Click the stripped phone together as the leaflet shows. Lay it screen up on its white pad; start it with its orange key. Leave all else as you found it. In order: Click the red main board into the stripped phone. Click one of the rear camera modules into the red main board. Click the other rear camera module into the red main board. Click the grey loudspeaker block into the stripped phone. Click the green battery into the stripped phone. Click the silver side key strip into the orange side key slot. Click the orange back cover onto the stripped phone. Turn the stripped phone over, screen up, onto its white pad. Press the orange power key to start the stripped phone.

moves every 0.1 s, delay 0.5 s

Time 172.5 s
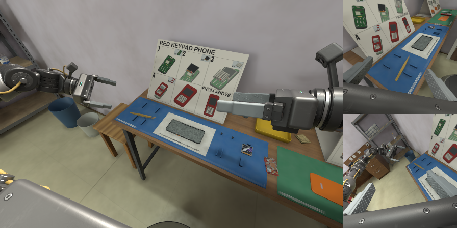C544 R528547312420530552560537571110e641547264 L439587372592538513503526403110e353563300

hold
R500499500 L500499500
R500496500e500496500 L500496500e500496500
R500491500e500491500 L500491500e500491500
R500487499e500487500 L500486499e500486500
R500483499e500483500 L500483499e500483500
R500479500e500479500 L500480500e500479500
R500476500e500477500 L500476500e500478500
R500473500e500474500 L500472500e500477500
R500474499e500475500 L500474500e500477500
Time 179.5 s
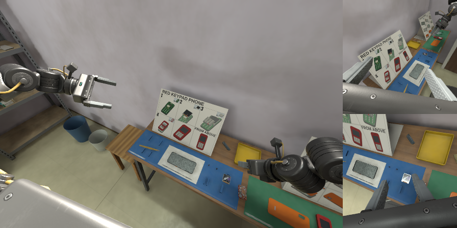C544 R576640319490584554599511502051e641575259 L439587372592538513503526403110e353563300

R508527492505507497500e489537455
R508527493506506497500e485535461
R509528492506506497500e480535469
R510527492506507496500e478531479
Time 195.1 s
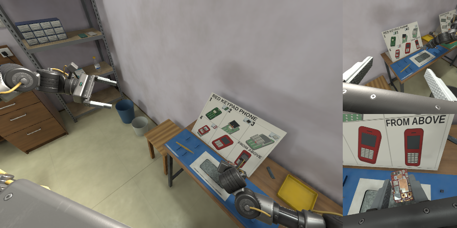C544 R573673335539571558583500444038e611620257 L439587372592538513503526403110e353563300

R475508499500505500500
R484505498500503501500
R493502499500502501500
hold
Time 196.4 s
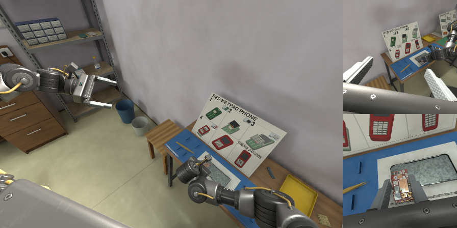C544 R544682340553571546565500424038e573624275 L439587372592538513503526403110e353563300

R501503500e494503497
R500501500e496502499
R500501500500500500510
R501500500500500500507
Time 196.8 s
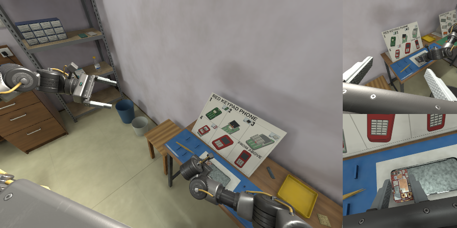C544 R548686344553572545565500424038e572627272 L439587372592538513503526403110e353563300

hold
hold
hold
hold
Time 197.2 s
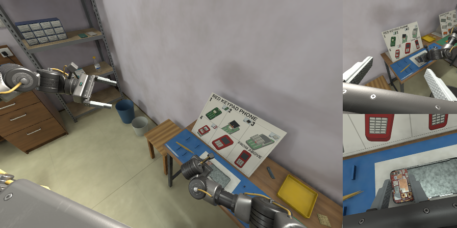C544 R549688345553572545565500424038e571628271 L439587372592538513503526403110e353563300

R500498500
R500497500
R500497500
R500498500500500500460
R500500500500500499460
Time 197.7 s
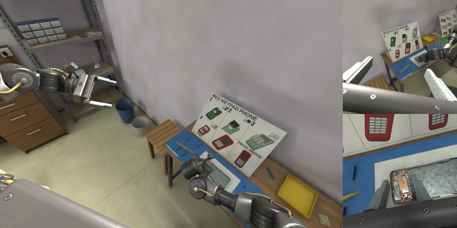C544 R549688345553572545565500424045e571628271 L439587372592538513503526403110e353563300

R500502500500501499460
R500505500500501500469
R500506500
R500506500
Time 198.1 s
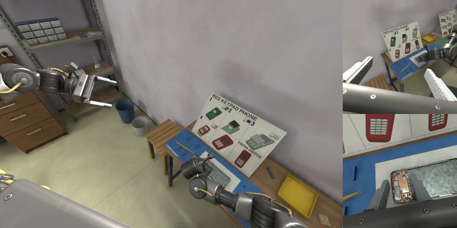C544 R549687345553572545565500424045e571628271 L439587372592538513503526403110e353563300

hold
R501506500500499500500
hold
hold
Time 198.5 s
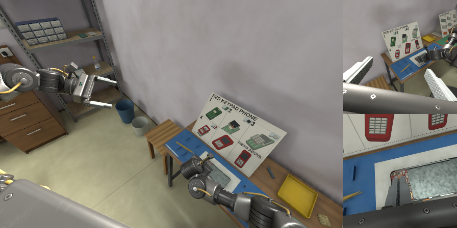C544 R549688345553572545564500424000e570628271 L439587372592538513503526403110e353563300

hold
hold
R501502500
R501498500
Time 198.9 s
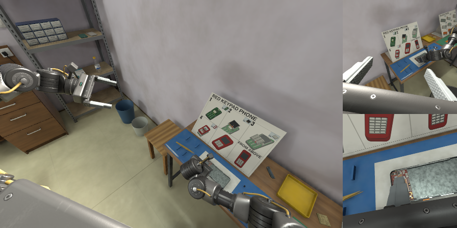C544 R549689345554571546565500424000e570628272 L439587372592538513503526403110e353563301

R502490499
R505481497500500500519
R511477491
R520477486
R530480479
R538484473
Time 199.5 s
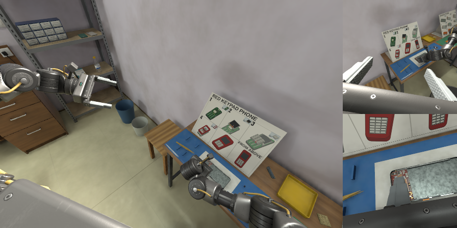C544 R549688345553571546565500424000e570628271 L439587372592538513503526403110e353563300

R543490469
R545495467e547480492
R545501467e543482487
R544506468e539486482
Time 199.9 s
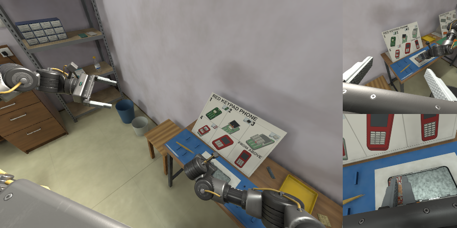C544 R554679341553571546565500424018e581623275 L439587372592538513503526403110e353563300

R540509471e533491480
R534510475
R524508482
R515506488
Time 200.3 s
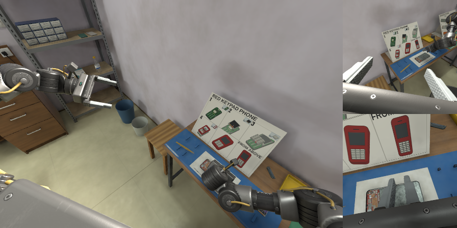C544 R570675329553571546565500424019e602614273 L439587372592538513503526403110e353563300

R507503494
hold
hold
hold
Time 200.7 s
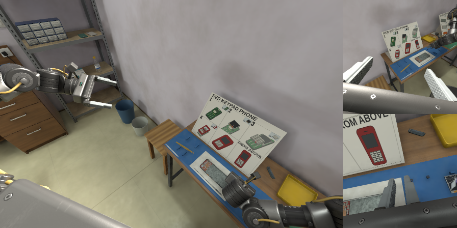C544 R587678316553571546565500424019e616609265 L439587372592538513503526403110e353563300

R501503501
R502507503
R504513504
R504516506
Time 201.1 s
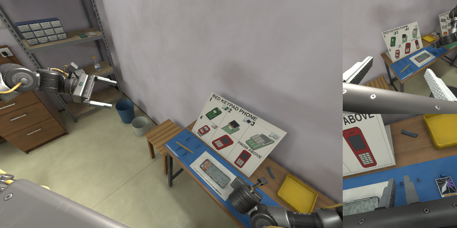C544 R591679313553571546565500424019e619609262 L439587372592538513503526403110e353563300

R504515504
R503512503
R502508501
R500505500
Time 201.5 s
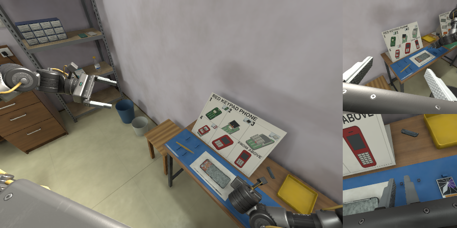C544 R591681314553571546565500424019e619611260 L439587372592538513503526403110e353563300

hold
hold
R500500501500500500497
hold
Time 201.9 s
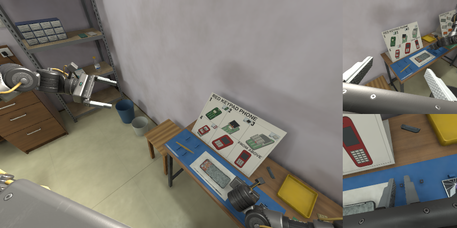C544 R593687316554571545565500424019e616618254 L439587372592538513503526403110e353563300

hold
R500500499500500500497
hold
R501500500500500500497
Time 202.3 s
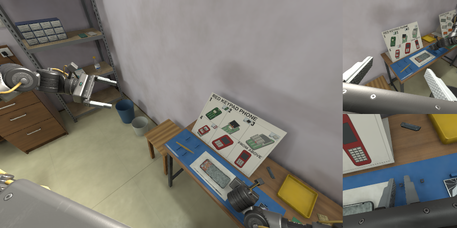C544 R593688316554571546565500424019e616619253 L439587372592538513503526403110e353563300

hold
R500500500500500500497
hold
hold
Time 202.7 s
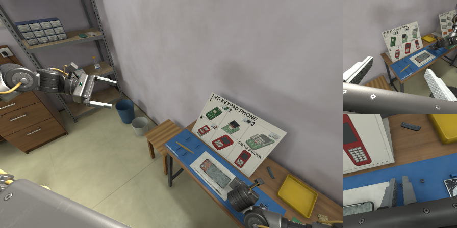C544 R593688316554571546565500424013e616619252 L439587372592538513503526403110e353563300

hold
R500500500500500500497
hold
hold
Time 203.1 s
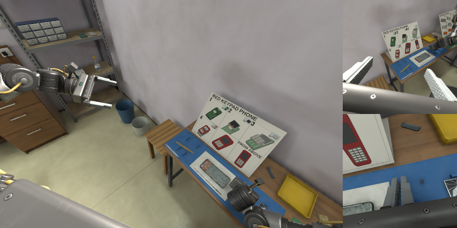C544 R593688316554571545565500424007e616619252 L439587372592538513503526403110e353563300

R500496499500500500506
R499492500
R495488502
R488485504
R479481508
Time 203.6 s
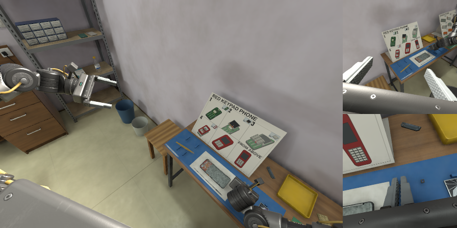C544 R593688316554571545565500424006e616619252 L439587372592538513503526403110e353563300

R468481512e481489535
R459485515e470494536
R452489517
R450494518
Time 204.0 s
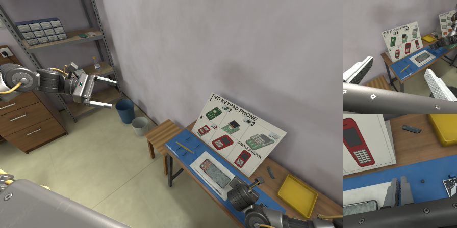C544 R591685316554571546565500424007e617617255 L439587372592538513503526403110e353563300

R449499518
R449504518
R450508518
R455510516
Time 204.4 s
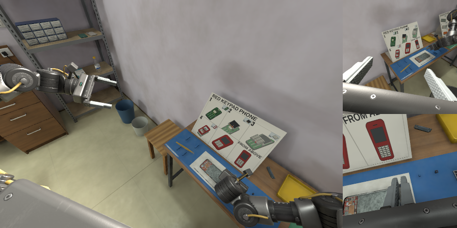C544 R577678322553571546565500424007e610612269 L439587372592538513503526403110e353563300

R463510513
R474508509
R483506505
R493503502
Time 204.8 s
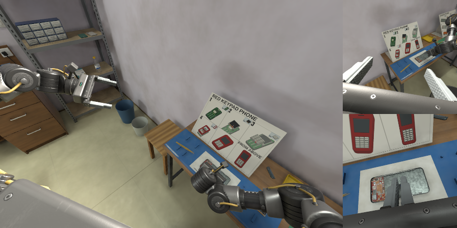C544 R555678330554571545565499424007e591617277 L439587372592538513503526403110e353563300

R498501501
hold
hold
R503502503
